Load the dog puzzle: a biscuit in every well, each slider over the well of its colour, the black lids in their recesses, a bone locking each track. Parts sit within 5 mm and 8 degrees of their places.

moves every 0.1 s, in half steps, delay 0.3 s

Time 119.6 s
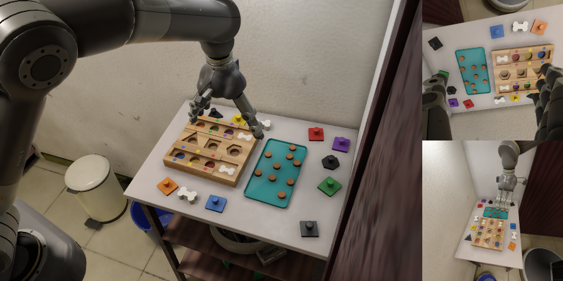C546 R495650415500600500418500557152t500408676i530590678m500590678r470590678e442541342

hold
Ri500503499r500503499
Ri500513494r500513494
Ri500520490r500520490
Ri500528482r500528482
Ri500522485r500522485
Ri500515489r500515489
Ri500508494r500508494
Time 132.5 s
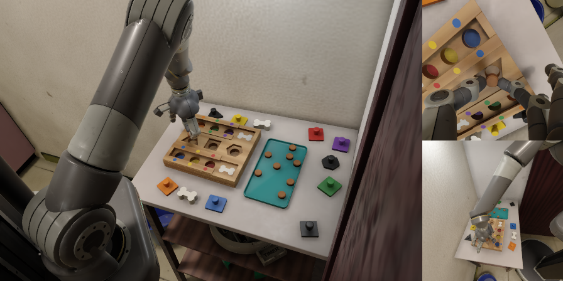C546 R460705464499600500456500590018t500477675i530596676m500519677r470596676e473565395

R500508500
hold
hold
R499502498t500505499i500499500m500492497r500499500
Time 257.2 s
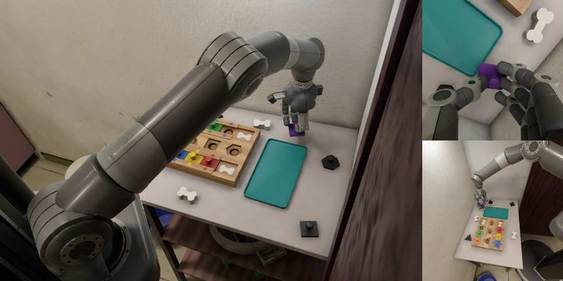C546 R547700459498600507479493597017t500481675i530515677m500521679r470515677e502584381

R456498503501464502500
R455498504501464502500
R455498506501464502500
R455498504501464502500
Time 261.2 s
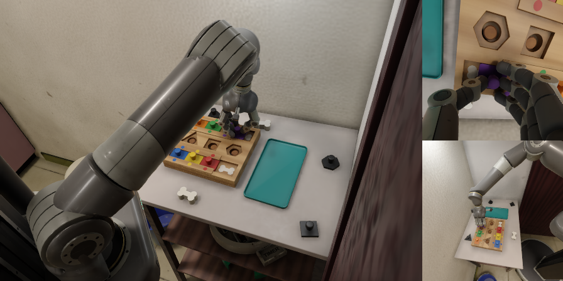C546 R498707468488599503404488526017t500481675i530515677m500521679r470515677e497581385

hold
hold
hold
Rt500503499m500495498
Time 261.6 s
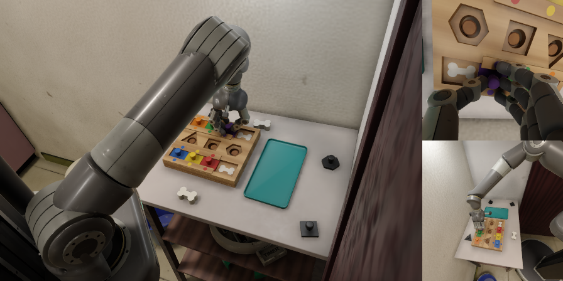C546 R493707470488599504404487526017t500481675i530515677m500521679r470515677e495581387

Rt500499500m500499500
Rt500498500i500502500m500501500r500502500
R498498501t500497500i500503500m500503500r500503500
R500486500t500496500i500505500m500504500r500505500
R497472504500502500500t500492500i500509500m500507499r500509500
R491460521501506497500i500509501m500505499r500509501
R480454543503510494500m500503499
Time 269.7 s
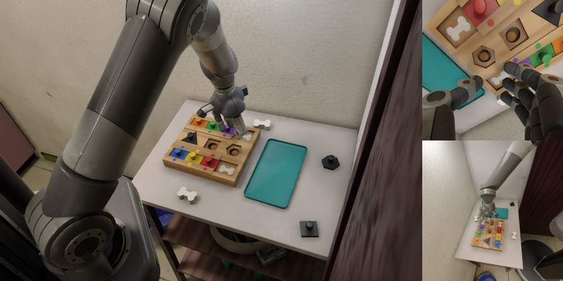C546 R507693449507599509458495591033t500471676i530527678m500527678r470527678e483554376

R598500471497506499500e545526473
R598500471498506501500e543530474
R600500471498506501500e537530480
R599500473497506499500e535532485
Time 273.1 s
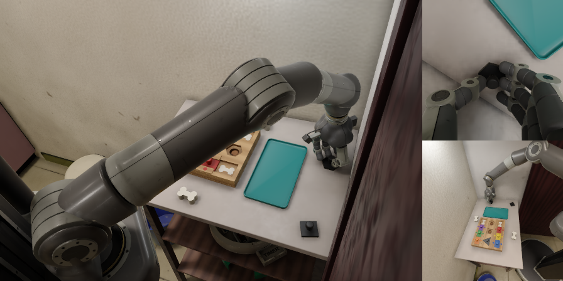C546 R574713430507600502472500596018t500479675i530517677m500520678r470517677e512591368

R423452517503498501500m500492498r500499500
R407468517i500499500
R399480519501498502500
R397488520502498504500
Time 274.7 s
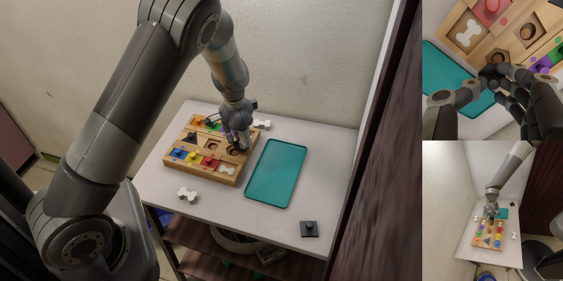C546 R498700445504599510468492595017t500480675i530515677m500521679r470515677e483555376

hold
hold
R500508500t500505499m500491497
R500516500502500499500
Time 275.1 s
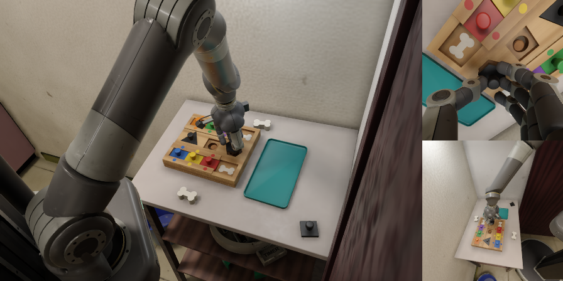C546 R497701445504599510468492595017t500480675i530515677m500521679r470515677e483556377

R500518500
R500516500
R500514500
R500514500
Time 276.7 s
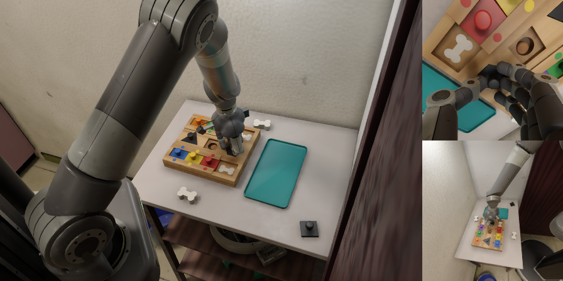C546 R496705445504599511468491594022t500478675i530517677m500523679r470516676e483558379

R548460429497492499500i500507501r500506501
R555480418497490499500m500501500
R558494414496490500500r500502501
R560498413496490500500
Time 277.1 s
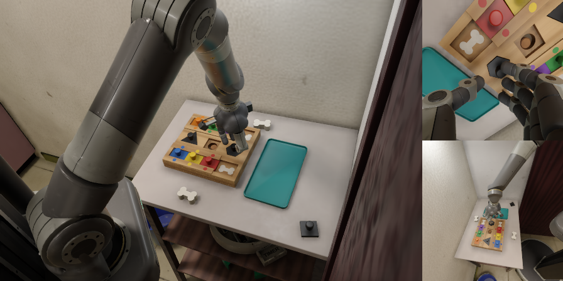C546 R502696438504599510465492593032t500472675i530524677m500527678r470524677e484550368

R560500410497490499500
R559500411497490499500t500499501
R560498413497490499500
R560500413496490497500
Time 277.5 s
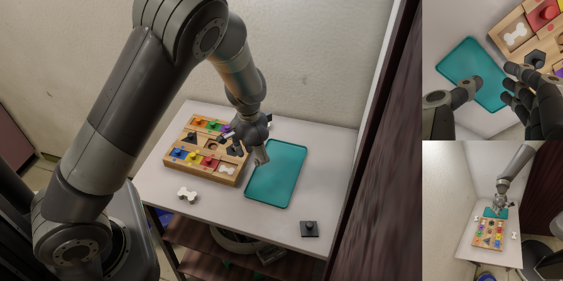C546 R515695418504600508458494590033t500471675i530527678m500528678r470527678e489548354

R560500413496490497500
R558502414496490497500
R560508413496490497500
R556518415497490499500
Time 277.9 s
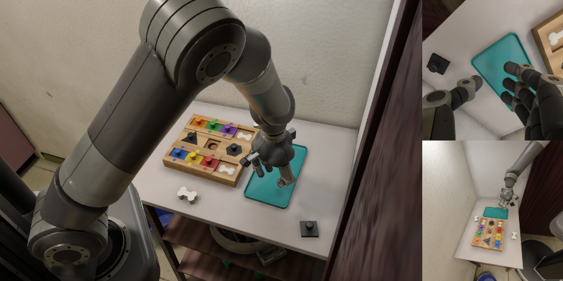C546 R530694396505600507449497586034t500470676i530527678m500528678r470527678e493548341

R550538425497492499500
R542552439497494499500
R525550466497496499500
R509536488
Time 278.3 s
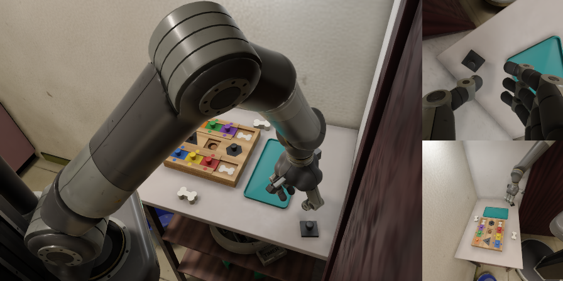C546 R542699377505600505443499582034t500470676i530527678m500528678r470527678e498552330

R499518498
hold
R500500500
hold
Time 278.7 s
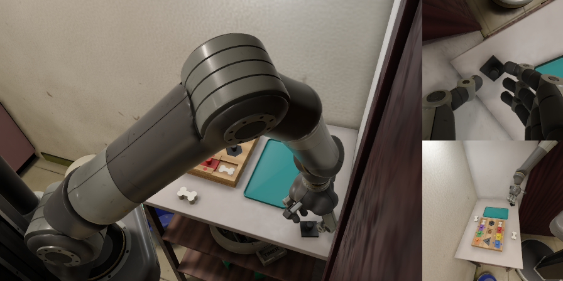C546 R546707372505600504442499581034t500470676i530527678m500528678r470527678e503557329

R500502500
R498516501
R498530501
R500530500500498500500
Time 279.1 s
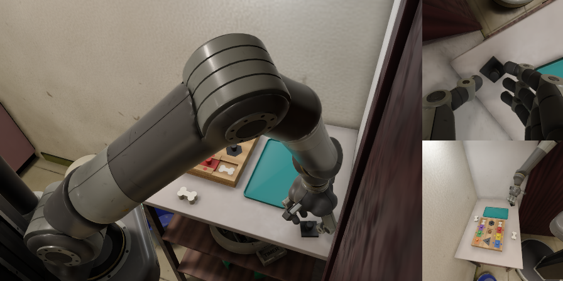C546 R546708372505600504442500581034t500470676i530527678m500528678r470527678e503557329

R502522499
R500510500
hold
hold
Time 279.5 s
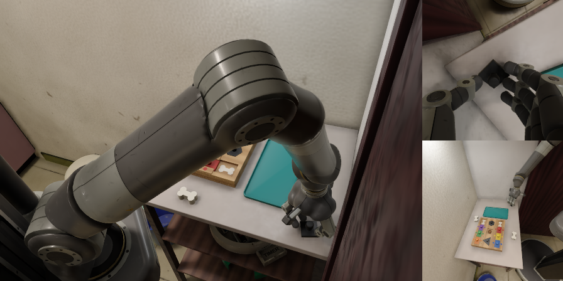C546 R546714372505600504441500581034t500470676i530527678m500528678r470527678e506561331

hold
R500502500t500505500i500497501m500496500r500495500
Rt500513500i500489501m500488500r500488500
Ri500488500m500488500
Rt500504499i500498499m500498499r500498499
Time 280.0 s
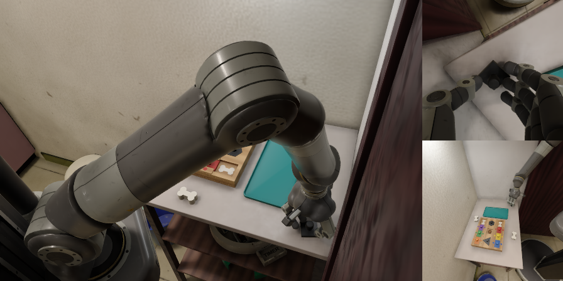C546 R546714373505600504441500581031t500472676i530526678m500526678r470525678e506561332

Rt500505498i500499499m500497499r500498499
R500496500t500508496i500499498m500495497r500498498
R500484500i500497499m500494498
R498470501i500497499m500493498r500497499
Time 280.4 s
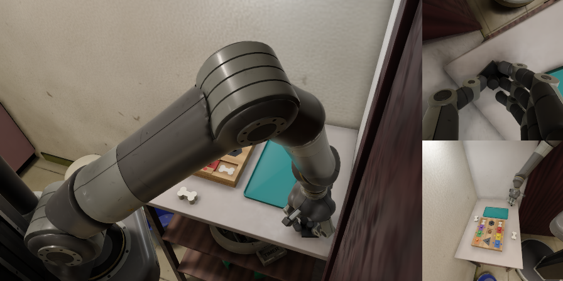C546 R546714373505600504441500581019t500479676i530519678m500522678r470518678e506561332

R490446510500502500500i500498500m500492498
R480428522500504500500e462454489
R464428542501506502500
R452440558501508502500
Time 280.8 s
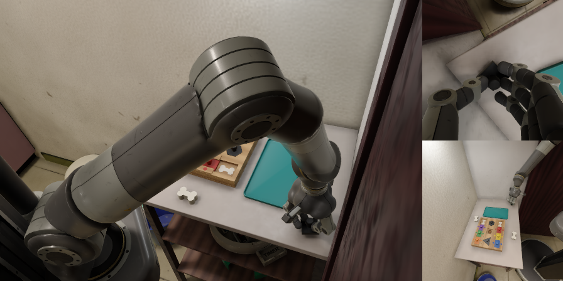C546 R544705374506600504442500581017t500481675i530516677m500522678r470515676e502556330

R442462573501508502500
R434480579501508502500
R434492579501510502500
R432498580504510503500
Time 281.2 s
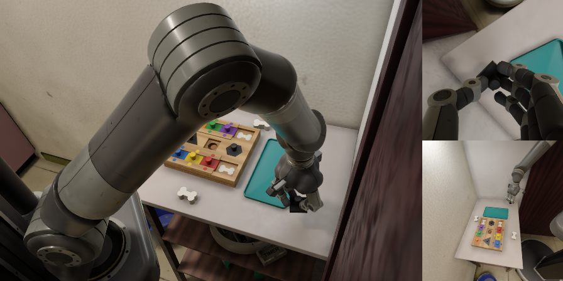C546 R533694388505600505447499585017t500481675i530515677m500522679r470515676e493547334

R433500582504510503500
R435500581503510501500
R434500579503510501500
R432498580504510503500
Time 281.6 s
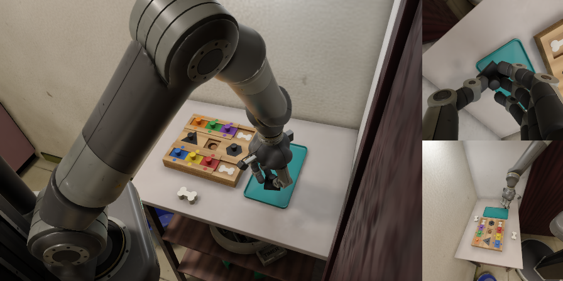C546 R518693406504600506454497589017t500481675i530515677m500522679r470515676e489545347

R432498580504510503500
R432500580501510502500
R432500580503510501500t500505499m500491497
R433500582503510501500
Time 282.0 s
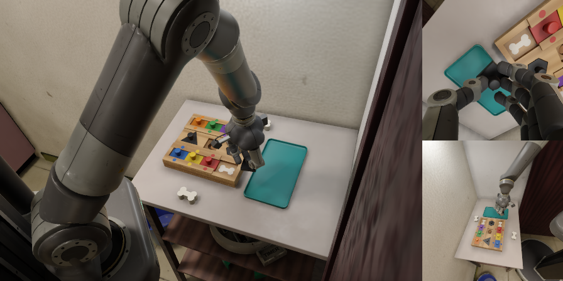C546 R504693422504600507460495592017t500481675i530515677m500522679r470515676e483545360

R434504579503510501500
R436510578504508503500
R441520571503508501500
R448530560503508501500
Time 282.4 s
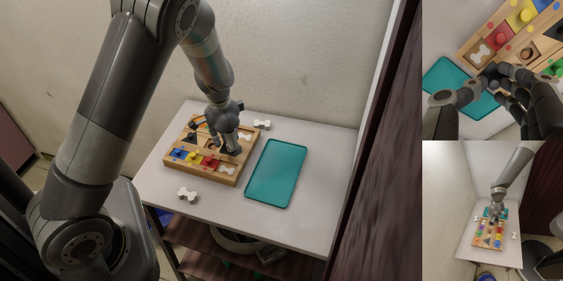C546 R487694443504600508469493595017t500481675i530515677m500522678r470515676e477548373

R468532538
R488526516
R496514502
hold
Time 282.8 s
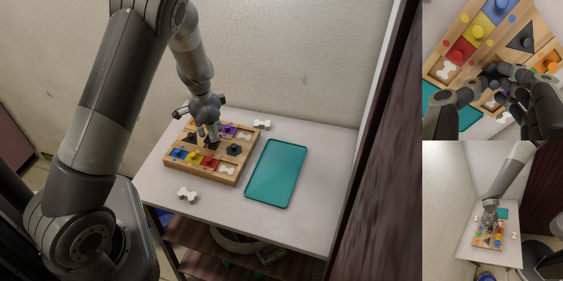C546 R478700454504600509473492596017t500481675i530515677m500522678r470515676e473554385

hold
hold
R502508499
R499518498i500499500m500490497r500499500
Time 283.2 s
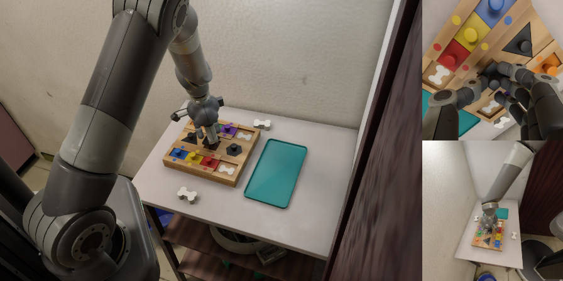C546 R478701454504599510473492596017t500481675i530515677m500522678r470515676e473555386

R499520498499498498500
R500518500
R500514500500500500500
R500514500
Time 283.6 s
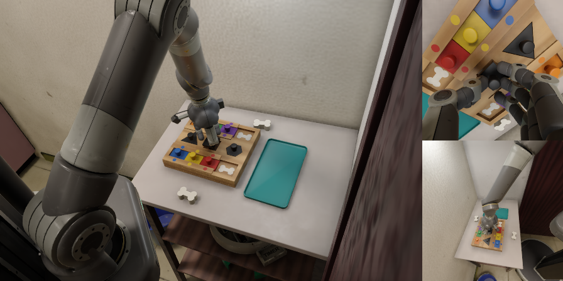C546 R478704454504599509472492596017t500481675i530515677m500522678r470514676e473557388

hold
hold
hold
hold
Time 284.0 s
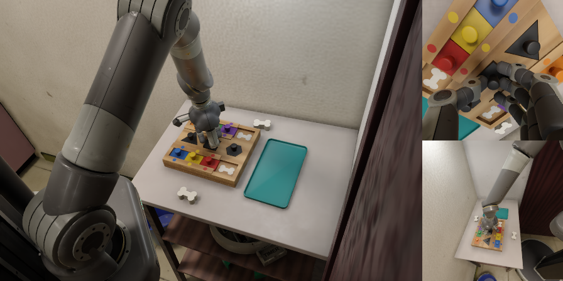C546 R478707454504599509472492596017t500480676i530515677m500521678r470514676e473558389

R500502500t500503499m500495499
R500502500t500499500m500499500
Rt500498500i500502500m500501500r500502500
R499494498t500497500i500503500m500503500r500503500
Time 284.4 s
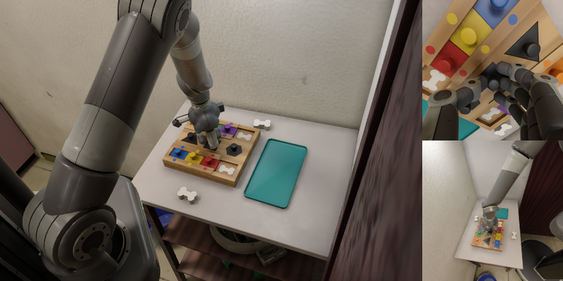C546 R478707454504599509472492596017t500480676i530515677m500521678r470514676e473559389

R499484498t500496500i500505500m500504499r500505500
R499470494500504500500t500492500i500509501m500507500r500509501
R492454477499512503500i500509501m500504500r500509501
R483442461499520503500i500507501m500502500r500508501
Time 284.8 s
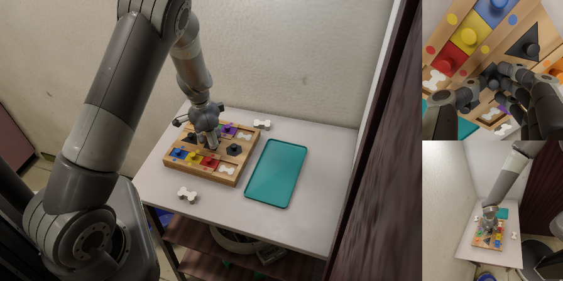C546 R477706454504599509472492596023t500478676i530517677m500524678r470516676e473557389

R476454447497526504500r500505501
R472472440497532506500
R473488437498534505500i500502501
R474496435498532505500i500501500
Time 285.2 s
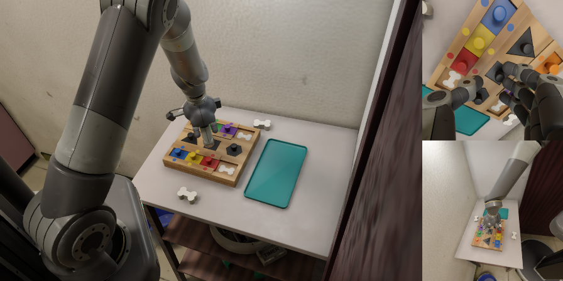C546 R474695446504600508486492599033t500471676i530526678m500527678r470525677e468548380

R471498434499532507500i500501500r500501500
R472500436499534507500
R474504435498534505500
R474508435498532505500
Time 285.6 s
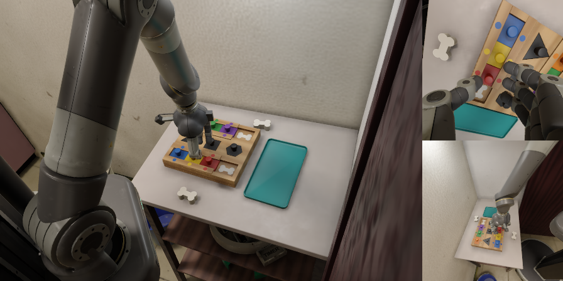C546 R467693429501600507516493598033t500471676i530527678m500527678r470527678e463541374

R471518434499532507500
R472532436501532506500
R477552449500526504500
R483566464500518504500
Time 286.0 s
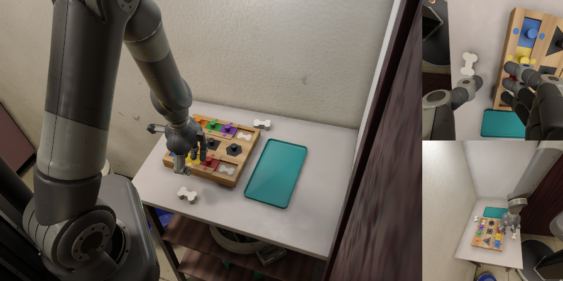C546 R461697415498600508541494591033t500471676i530527678m500527678r470527678e459537370

R492556481501510502500
R498536492
R499516498
hold
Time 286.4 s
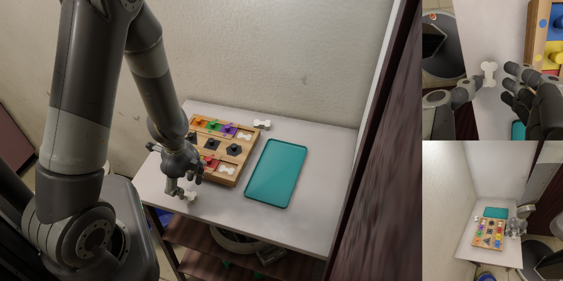C546 R458708408497600508552495585033t500471676i530527678m500527678r470527678e459543380

hold
hold
R500512500
R500524500
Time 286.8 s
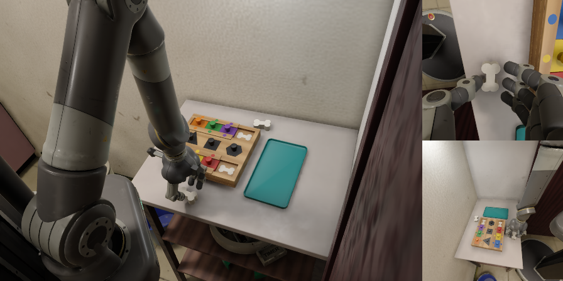C546 R458710408497600509552494585033t500471676i530527678m500527678r470527678e459544382

R502524499
R500518500
hold
hold
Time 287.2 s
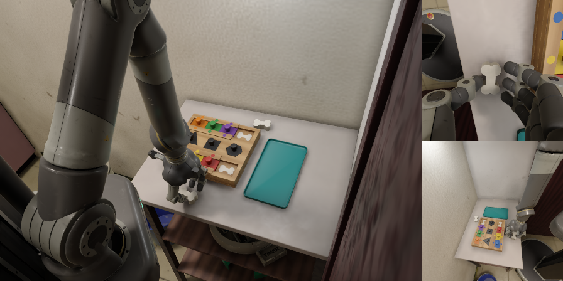C546 R458715408497600508552495585033t500471676i530527678m500527678r470527678e459547386

hold
R502500499
Rt500504500i500496500m500495500r500496500
Rt500512500i500488500m500488500r500488500
R500502500t500512500m500488500
Rt500502500i500499500m500499500r500499500
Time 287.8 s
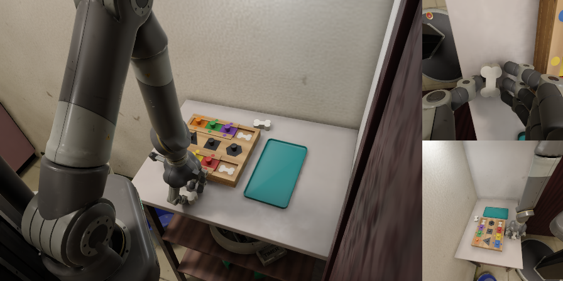C546 R458715408497600509552494585032t500471676i530527678m500527678r470527678e459549387

Rt500502498i500500499m500501499r500500499
Rt500505497i500498498m500501499r500499498
R500496500t500507497m500498499r500497499
R500484500t500507498i500495499m500497499r500496499
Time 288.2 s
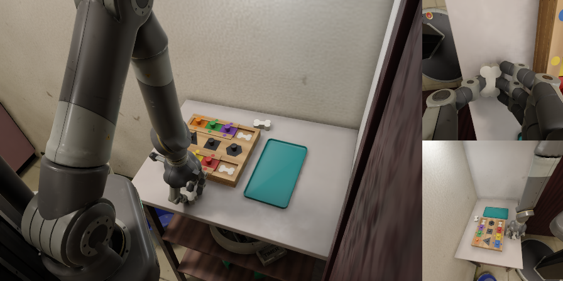C546 R458715408497600509552494585019t500476677i530521679m500518678r470521679e459549388

R503470501
R513448507r500495499
R527430517498498501500
R551434531498494501500m500499500
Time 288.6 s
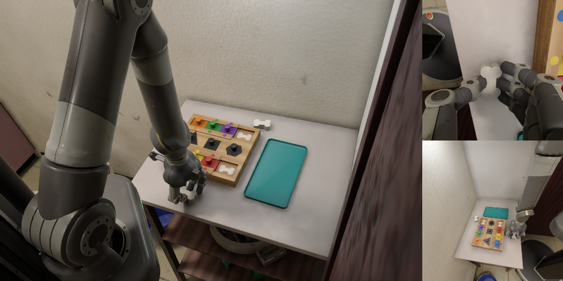C546 R458712408497600509552494585016t500478675i530521678m500517677r470522678e459546384

R572452545500492500500
R583476553501492502500
R587496555499492503500e567532489
R582512551498492501500e564540504
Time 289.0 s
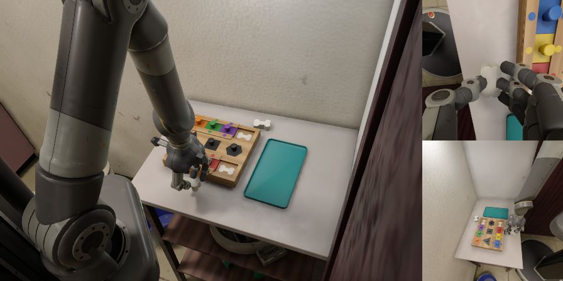C546 R469698415497600508549494587015t500478675i530521678m500516677r470521678e465539370

R571520543500494500500
R546524530502496499500
R521524514
R506514503
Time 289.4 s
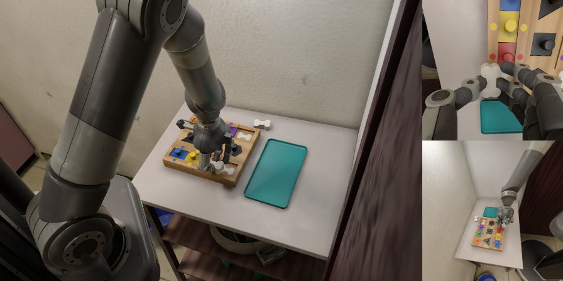C546 R485699425495600507544496590015t500478675i530521678m500516677r470521678e479547369

hold
hold
hold
hold
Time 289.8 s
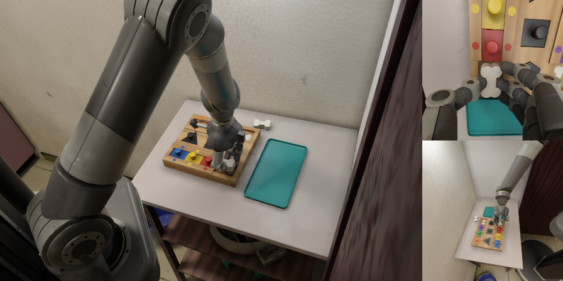C546 R490703428495600507543495590015t500478675i530521678m500516677r470521678e482551372

R499504498500502500500
R501508497502504499500i500494498r500494498
R502512499502504499500
R500514500
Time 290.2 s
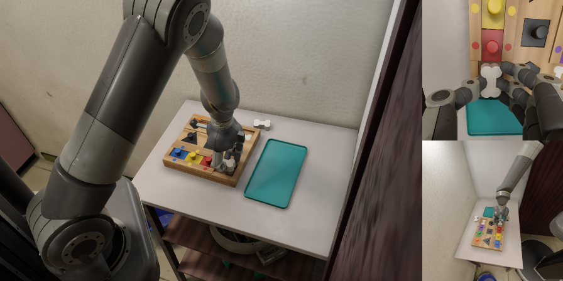C546 R489704428496600508543495590015t500478675i530521678m500516677r470521678e481551372

R500514500
R500512500
hold
hold
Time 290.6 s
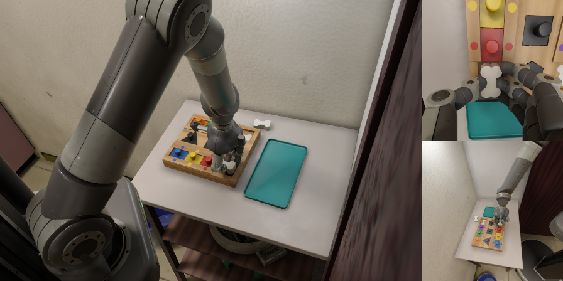C546 R490707427496600508545494589015t500478675i530521678m500516677r470521678e482552374

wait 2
R500502500t500503499i500497499r500497499
Rt500501500i500499500r500499500
R500498500t500498500i500502500m500502500r500502500
R500494500t500497500i500503500m500503500r500503500
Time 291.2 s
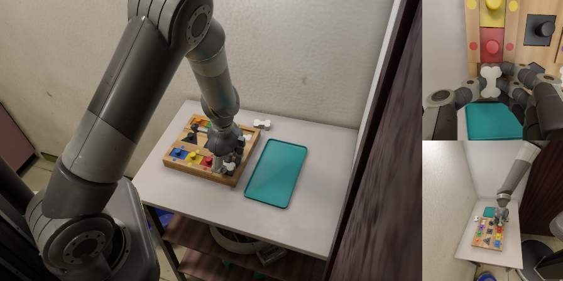C546 R490708428496600508545494589015t500478675i530521678m500516677r470521678e482553374

R500484500t500496500i500504500m500505500r500504500
R505470504500504500500t500492500i500508500m500511501r500508500
R512458518501514502500t500484500i500515500m500519501r500515500
R523454533500524504500t500479500i500520500m500524501r500520500
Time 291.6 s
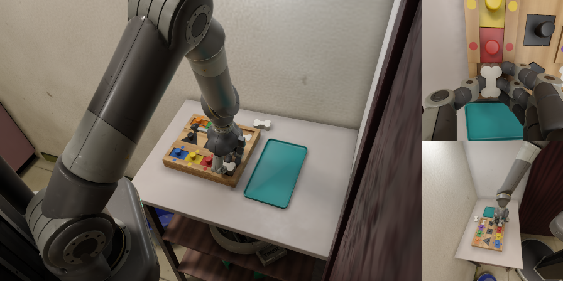C546 R490706428496600508545494589020t500475676i530524678m500519677r470524678e482552373

R527464542503532505500
R529480546503534505500
R532490546503534505500
R532496546505534504500
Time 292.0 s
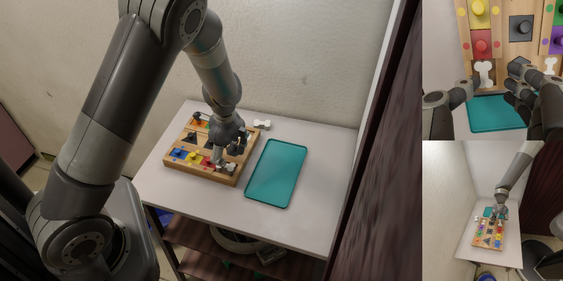C546 R494697434496599510560494580060t500457676i530542679m500541678r470542678e480549370

R530498547506534503500
R529500546505534502500
R529500546505534502500
R529500546505534502500
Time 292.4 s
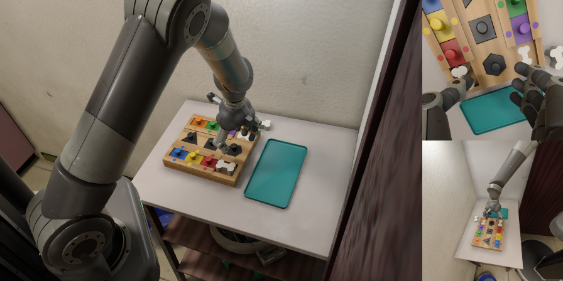C546 R500696443495599514577495564068t500453676i530545678m500545678r470545678e482553374

R529500546505534502500
R530500547505534502500
R530500547505534502500
R529500546507534501500
